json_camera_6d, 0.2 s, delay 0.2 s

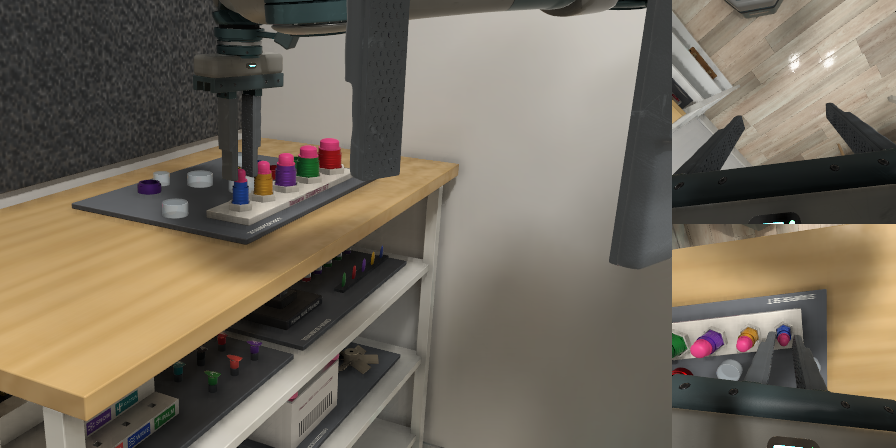R -140 -79 1102, -3 95 30, -66 20 -72, 27. L 62 -16 307, -3 95 30, 62 26 -74, 128. Base. Camera 341, 3 -95 -30
{"right": {"position": [-0.140, -0.079, 1.102], "rotation": [0.747, 0.222, -0.627, -0.664, 0.201, -0.720], "gripper": 0.027}, "left": {"position": [0.062, -0.016, 0.307], "rotation": [0.786, -0.162, 0.596, 0.617, 0.256, -0.744], "gripper": 0.128}, "base": [0.000, 0.000, 0.000]}

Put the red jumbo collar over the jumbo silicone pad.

{"right": {"position": [-0.139, -0.095, 1.100], "rotation": [0.747, 0.222, -0.626, -0.664, 0.199, -0.721], "gripper": 0.027}, "left": {"position": [0.062, -0.017, 0.307], "rotation": [0.786, -0.161, 0.596, 0.617, 0.257, -0.744], "gripper": 0.128}, "base": [0.000, 0.000, 0.000]}
